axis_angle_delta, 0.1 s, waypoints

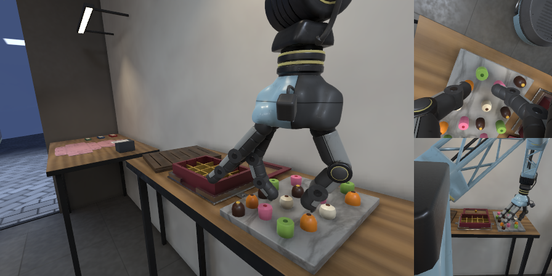R 515 -550 83, -2 7 -100, -26 96 7, 33, tips 0 -32 176, 30 120 161, 0 24 178, -30 119 162. Camera 221 -690 232, 66 73 -18, 73 -68 -6

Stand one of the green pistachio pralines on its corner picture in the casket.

position: -0.5 -0.1 -0.8; rotation: 0.01 0.00 1.00 1.0; gripper: 3.5; thumb: 0.0 0.1 0.0; index: 0.0 0.5 -0.5; middle: 0.0 0.3 0.0; ring: 0.0 0.5 -0.5
